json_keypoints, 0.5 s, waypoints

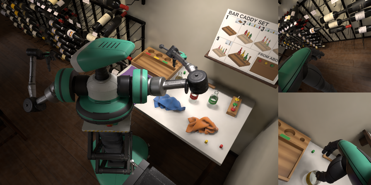R 406 -461 212, 8 -5 -100, 74 -67 9, 54, tips 15 13 124, 24 81 126, 6 81 125, -10 40 66, -22 39 60. L 384 456 202, 0 0 -100, -100 0 0, 96, tips 15 12 123, 21 -106 124, 4 -106 125, -13 -107 122, -28 -104 102. Base. Camera -679 -226 1169, 64 3 -77, 3 -100 -1
{"right": {"points": [395.8, -455.7, 331.7, 378.5, -436.8, 208.8, 432.9, -486.1, 215.7], "thumb": [15.3, 12.6, 124.4], "index": [23.8, 81.4, 125.6], "middle": [5.8, 81.2, 125.4], "ring": [-9.8, 40.3, 66.2], "little": [-21.7, 39.2, 59.6]}, "left": {"points": [384.1, 456.1, 322.3, 326.0, 456.0, 202.4, 442.0, 455.9, 202.3], "thumb": [15.0, 12.0, 123.1], "index": [21.1, -105.7, 124.2], "middle": [4.0, -106.2, 125.3], "ring": [-12.6, -106.9, 121.5], "little": [-28.2, -104.4, 102.2]}, "base": [0.0, 0.0, 0.000]}

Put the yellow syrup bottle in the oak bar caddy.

{"right": {"points": [361.9, -484.1, 309.4, 343.6, -464.8, 187.9, 393.0, -507.0, 191.2], "thumb": [15.4, 15.8, 124.3], "index": [23.7, 77.2, 125.5], "middle": [5.8, 78.1, 125.1], "ring": [-9.8, 40.2, 66.0], "little": [-20.7, 39.2, 59.6]}, "left": {"points": [384.1, 455.8, 322.5, 326.1, 455.8, 202.5, 442.1, 455.7, 202.5]}, "base": [0.0, -0.1, 0.000]}
